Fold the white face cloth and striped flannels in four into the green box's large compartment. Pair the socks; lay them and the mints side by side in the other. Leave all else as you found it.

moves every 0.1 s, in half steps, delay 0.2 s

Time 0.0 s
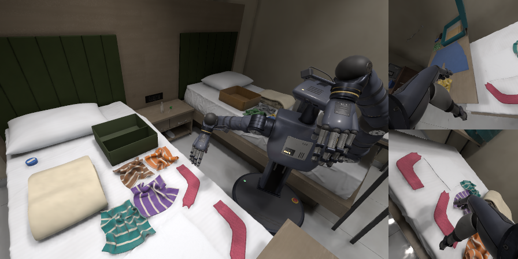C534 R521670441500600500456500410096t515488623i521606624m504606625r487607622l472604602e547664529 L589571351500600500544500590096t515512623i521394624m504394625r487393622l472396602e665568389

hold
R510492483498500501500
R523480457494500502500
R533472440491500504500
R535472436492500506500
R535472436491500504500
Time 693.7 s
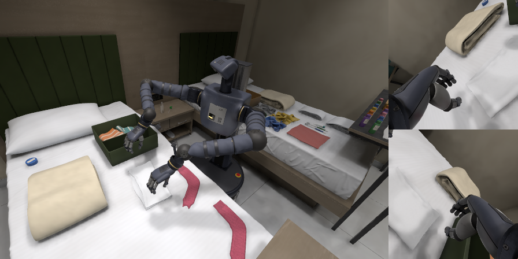C534 R425674456490599497435491425039t516520624i521573625m504574625r487574622l472576609e426614554 L469674393494600492593508536038t515480624i521427625m504427625r487426622l473424609e573610408

R521506478500472497500l500504500 L573480485502508503500e576492490
R518508480500472497500 L571480486502508503500
R518508480500472497500 L570480485501508502500
R518506477500472497500 L570482485501508502500
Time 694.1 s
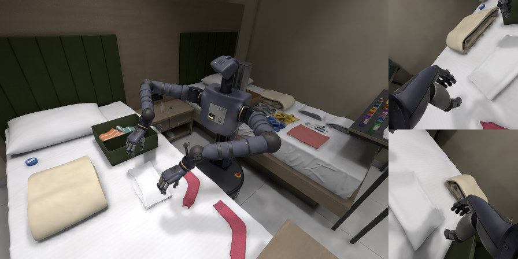C534 R428675453493600496448493415052t515514624i521581625m504581625r487581622l473582609e425615554 L481671390492599493594510532038t515480624i521427625m504427625r487426622l473424609e589609405

R519506479502472496500e501494484 L570480485502506503500
R518506480502472496500 L572482484502506503500
R518506480500472497500 L572482484501508502500
R519508479500472497500 L571482486503508500500
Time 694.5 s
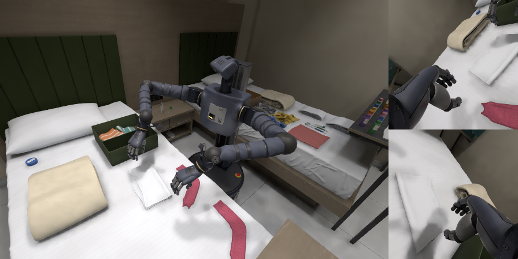C534 R433677448496600496470495405054t515513624i521581625m504582625r487581622l472584609e425615551 L498666387489599495596512526038t515480624i521427625m504427625r487426622l473424609e606610405

R519510479500472497500 L567482487504508502500e562508515
R518514477500470497500 L556484492501508502500e552506515
R517520476500466500500 L545486498501506502500e541508513
R517522476500466500500 L538488502501506502500e536504513
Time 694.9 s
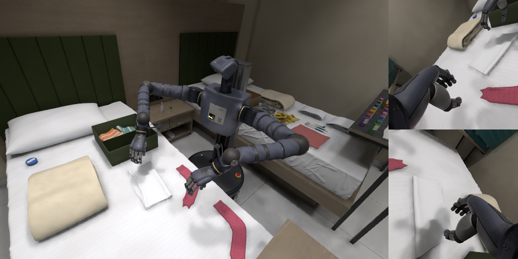C534 R436679443499600496488496401054t515513624i521581625m504582625r487581622l472584609e426616547 L511663384487599497597514521038t515480624i521427625m504427625r487426622l473424609e621613408

R519522475500466500500 L538490502500508500500e534506513
R518522477500464500500 L538490502500508500500
R518524477500464500500 L538490502501508502500
R519524475500466500500 L538488502501508502500
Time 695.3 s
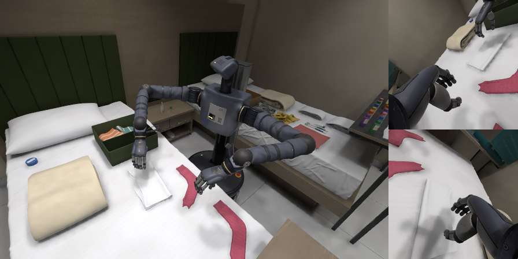C534 R441683437500600497516497401054t515513624i521581625m504582625r487581622l472584609e426620540 L522659384485599497598515515038t515480624i521427625m504427625r487426622l473424609e629614411

R517524476501466502500 L537488501500508500500
R517522476501466502500 L537488501500508500500
R517522476500466500500e515524455 L537488503501508502500
R519522475500466500500 L538488502501508502500
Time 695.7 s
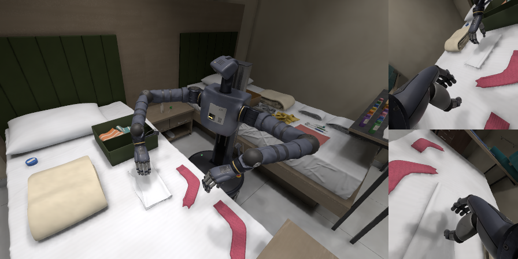C534 R445689432501600498542498409054t515513624i521581625m504582625r487581622l472584609e428627532 L531657384484599498598516510038t515480624i521427625m504427625r487426622l473424609e636616414

R517522476498468501500 L536490502498508501500
R512526486500480500500 L523494501
R503526498
R500524500
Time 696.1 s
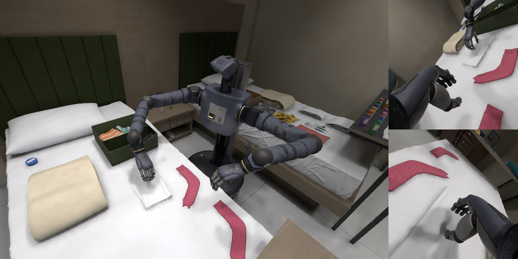C534 R449694427501600498563498423054t515513624i521581625m504582625r487581622l472584609e432633522 L539655384483598499598517504038t515480624i521427625m504427625r487426622l473424609e642618417

R498526501
R500526500
R500524500
R500514500
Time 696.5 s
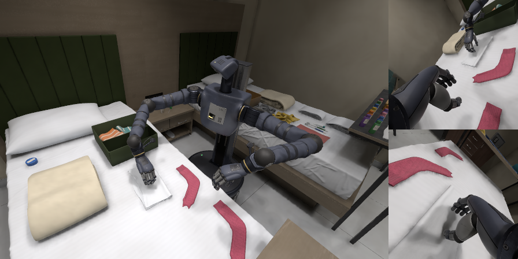C534 R449699426502600498565498424054t515513624i521581625m504582625r487581622l472584609e433636521 L540654385483599499598517503038t515480624i521427625m504427625r487426622l473424609e643618417

hold
hold
hold
R500502500
R500506500
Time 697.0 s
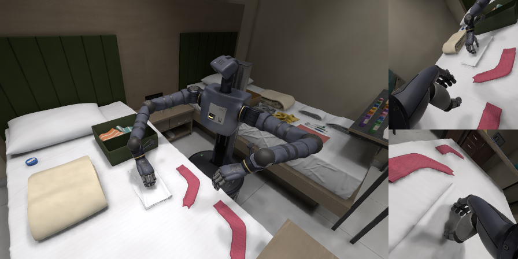C534 R449702426502600498565498424054t515513624i521581625m504582625r487581622l472584609e433638520 L540654384483599499598517503038t515480624i521427625m504427625r487426622l473424609e643618417

R500508500
R498508501
R500508500
R500508500
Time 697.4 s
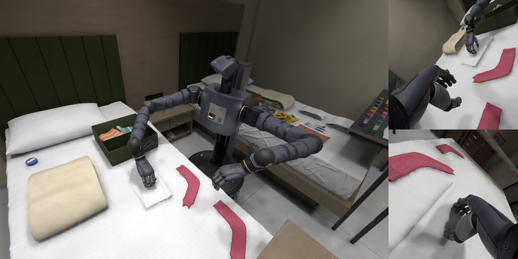C534 R449704426502600498565498424054t515513624i521581625m504582625r487581622l472584609e433639520 L540654384483599499598517503038t515480624i521427625m504427625r487426622l473424609e643618417

R500506500
R500506500
Rt501499500
hold
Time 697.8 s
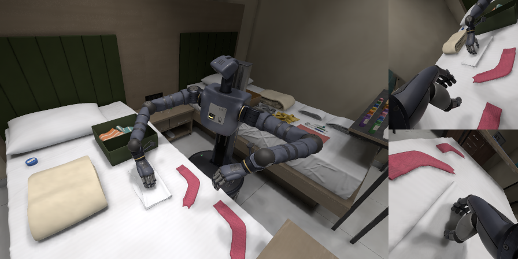C534 R449705426502600498565498424054t515513624i521581625m504582625r487581622l472584609e434640520 L540654384483599499598517503038t515480624i521427625m504427625r487426622l473424609e643618417

hold
Rt500505500i500495500m500495500r500495500l500495500
R501502502497500500500
Ri500495500r500495500
R498502501t500504500i500495500m500495500r500495500l500495500
Rt501504500i500495500r500494500l500495500
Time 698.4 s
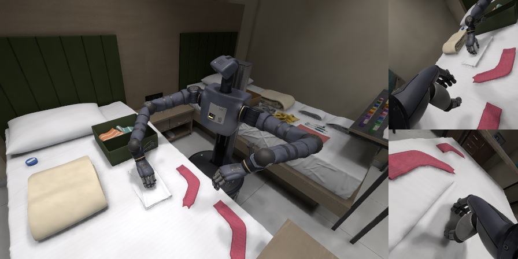C534 R449705426502600498565497424049t515515624i521578626m504578625r487578622l472580609e433640520 L540654384483599499598517503038t515480624i521427625m504427625r487426622l473424609e643618417

Rt501504500i500494500m500495500r500494500l500495500
Rt500505500i500494500m500495500r500494500l500495500
Ri500494500m500495500r500494500l500495500
Rt500505500i500494500m500495500r500494500l500495500
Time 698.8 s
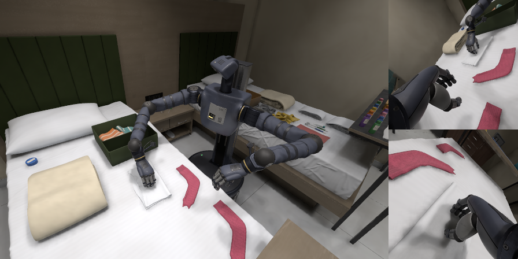C534 R449705426502600497565497424043t515516624i521573626m504574625r487571622l472574609e433640521 L540654385483599499598517503038t515480624i521427625m504427625r487426622l473424609e643618417

R500502500499500498500t500506500i500494500m500495500r500494500l500495500
Ri500493500m500495500r500494500l500495500
Rt501506500i500493500m500495500r500494500l500495500
Rt501507500i500493500m500495500r500494500l500495500
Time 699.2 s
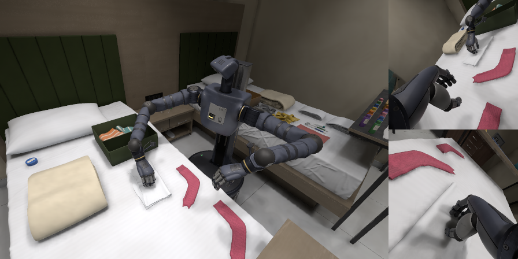C534 R449705426502600497565497424035t515519625i521568626m504569625r487565622l472569609e433640521 L540654385483599499598517503038t515480624i521427625m504427625r487426622l473424609e643618417

R498504501499500498500t501508500i500492499m500495500r500494500l500494500
Rt500508499i500492499m500495500r500494499l500494500
R498504501499500498500t500509499i500492499m500495500r500494499l501494500
R500504500t500509500i500493500m500495500r500494500l501494500
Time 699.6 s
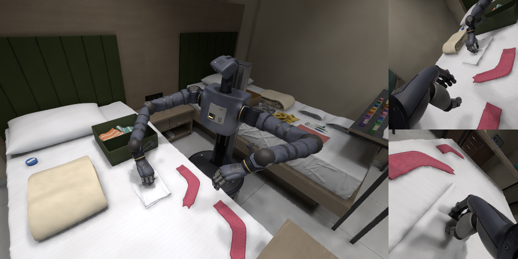C534 R449705426502600496566496425023t515524625i521560626m504563625r487557622l472561609e433641521 L540654385483599499598517503038t515480624i521427625m504427625r487426622l473424609e643618417

R500504500499500498500t500507500i500493500m500495500r500495500l500494500
R500504500498500497500t500508499i500492498m500494499r500495500l500494500
Rt500508499m500494500l500495500
R498504501t500505499m500494500
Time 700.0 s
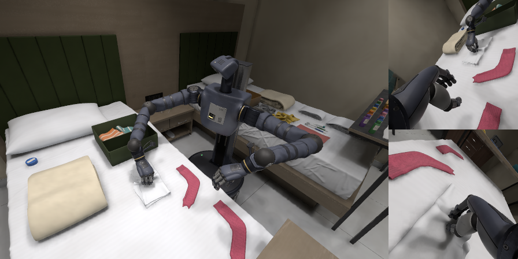C534 R449705426503600496566495425011t515529626i521553626m504557626r487550622l472554609e433641521 L540654385483599499598517503038t515480624i521427625m504427625r487426622l473424609e643618417

R498504501499500498500m500495500
Rt500508498i499498499m500498499e498498501
Rt502523493i498491496m500495497
Rt504537484i497483492m501491494
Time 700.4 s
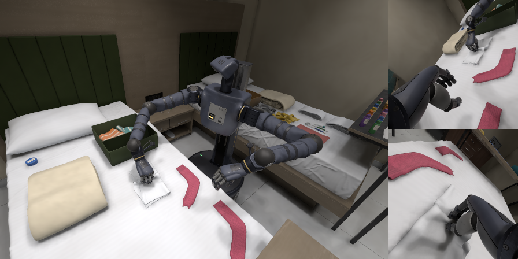C534 R449705426504600495566493425006t515530626i522550626m504552626r487547622l472549610e433642522 L540654385483599499598517503038t515480624i521427625m504427625r487426622l473424609e643618417

R500504500t506546476i497476488m501488493
hold
hold
Rt506544476i497476487m503489494
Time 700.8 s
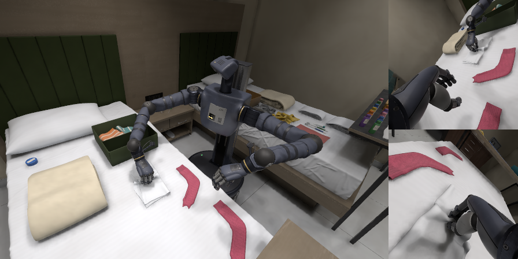C534 R449705426505600494566493425001t515534625i522550626m504551625r487547622l472549609e433641522 L540654385483599499598517503038t515480624i521427625m504427625r487426622l473424609e643618417

Ri497475487m503489494
R500498500m502488494
R500490500
R502486499
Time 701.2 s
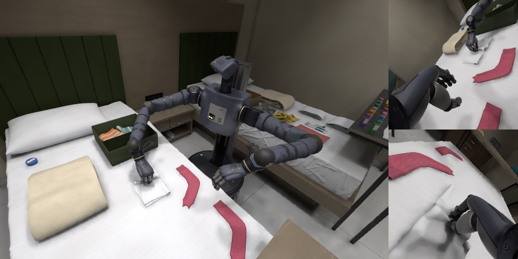C534 R449705426505600494566493425000t515535625i521550626m505550625r487547622l472549609e433641522 L540654385483599499598517503038t515480624i521427625m504427625r487426622l473424609e643618417

R500482500
R500482500501500502500
R500482500
R502484499
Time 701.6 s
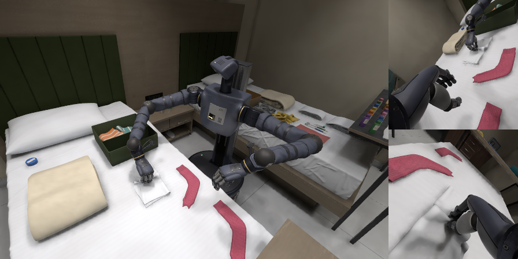C534 R449703426505600494566493425000t515535625i521551626m505550625r487547622l472549609e433640522 L540654384483599499598517503038t515480624i521427625m504427625r487426622l473424609e643618417

R500484500
R500484500
R500482500501500502500
R500482500
